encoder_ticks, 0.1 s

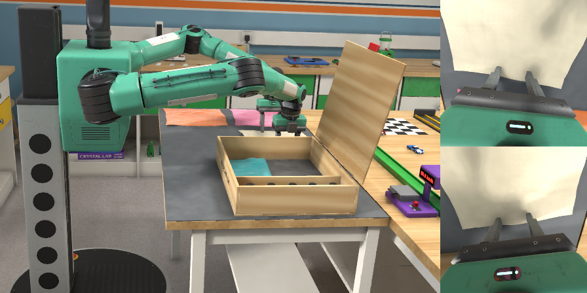R joints 101 1 -118 61 -63 68 -39, 693 59 15, 0 9 -100, 100 3 0, 55. L joints 103 40 -118 80 -72 69 -54, 688 282 15, 1 -9 -100, -100 -3 -1, 55. Torso joints 465. Base. Camera 175 -1674 628, 15 93 -33, 99 -14 5
3196,2055,706,2743,1331,2817,1608,55,3226,2498,700,2959,1231,2836,1437,55,465,0,0,2048

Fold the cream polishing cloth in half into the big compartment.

3191,2052,706,2737,1331,2816,1606,55,3220,2497,700,2955,1230,2832,1435,55,465,0,0,2048
